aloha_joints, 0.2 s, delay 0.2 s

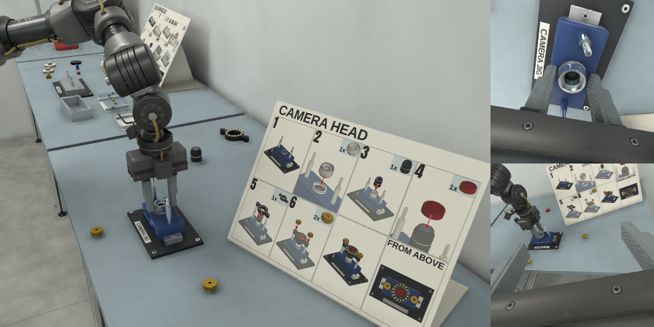R joints 54 75 -14 117 -56 20 -83, 513 -339 1173, 59 75 -30, 77 -64 -6, 110. L joints 106 8 -115 78 -71 20 107, 590 106 888, 0 0 -100, 81 59 0, 38. Torso joints 655. Camera 889 -715 1414, -13 88 -45, 99 15 0
[1.846, 0.138, -2.011, 1.365, -1.232, 0.344, 1.859, 0.35, 0.947, 1.304, -0.249, 2.050, -0.984, 0.353, -1.441, 1.00, 0.655]

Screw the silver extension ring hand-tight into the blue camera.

[1.827, 0.148, -1.967, 1.356, -1.273, 0.319, 2.412, 0.02, 0.951, 1.303, -0.250, 2.050, -0.986, 0.353, -1.440, 1.00, 0.654]
